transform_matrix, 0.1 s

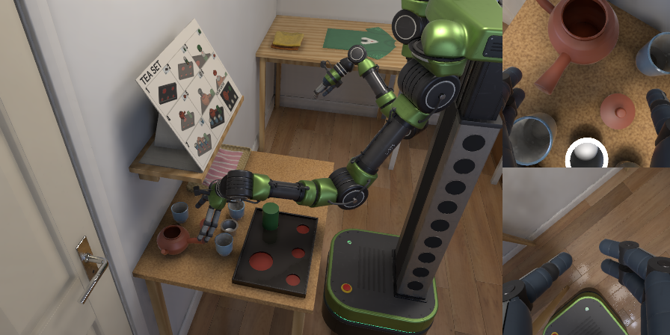R 383 -359 151, 41 -29 -87, -57 -82 0, 28, tips 0 -23 146, 12 22 146, -12 22 147. L 677 426 94, 47 22 -86, 42 -91 0, 126, tips 0 73 146, 12 -72 146, -12 -72 146. Base. Camera 314 1288 1070, 17 -75 -64, -98 -22 0
right matrix: 0.709 -0.575 0.409 0.383 -0.497 -0.818 -0.289 -0.359 0.501 0.002 -0.866 0.151; gripper: 0.028; thumb: 0.000 -0.023 0.146; index: 0.012 0.022 0.146; middle: -0.012 0.022 0.147
left matrix: 0.779 0.417 0.468 0.677 0.356 -0.909 0.216 0.426 0.516 -0.001 -0.857 0.094; gripper: 0.126; thumb: 0.000 0.073 0.146; index: 0.012 -0.072 0.146; middle: -0.012 -0.072 0.146
base: 0.000 0.000 0.000

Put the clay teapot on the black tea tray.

right matrix: 0.709 -0.575 0.408 0.383 -0.497 -0.818 -0.289 -0.359 0.500 0.002 -0.866 0.151; thumb: 0.000 -0.024 0.146; index: 0.012 0.022 0.147; middle: -0.012 0.023 0.147
left matrix: 0.753 0.373 0.542 0.704 0.303 -0.928 0.218 0.449 0.585 0.000 -0.811 0.080; thumb: 0.000 0.073 0.145
